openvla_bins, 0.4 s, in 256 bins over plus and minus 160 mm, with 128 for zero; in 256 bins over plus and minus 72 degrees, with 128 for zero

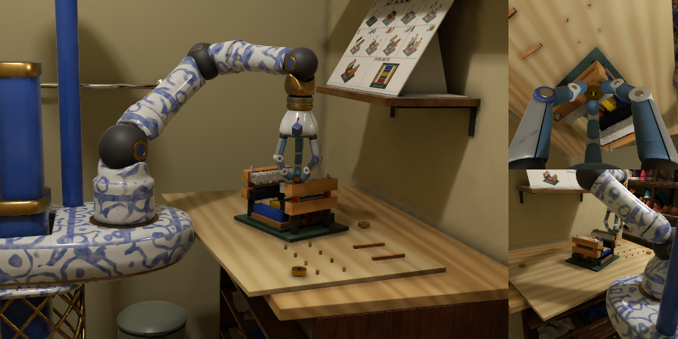R 99 10 1378, -2 98 20, -80 -14 58, 23, tips 0 -19 146, 17 10 146, -17 10 146. Base. Camera 445, 3 -98 -20

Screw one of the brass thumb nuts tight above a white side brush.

128 128 128 128 128 128 46 128 118 132 140 135 134 116 134 134 128 128 128
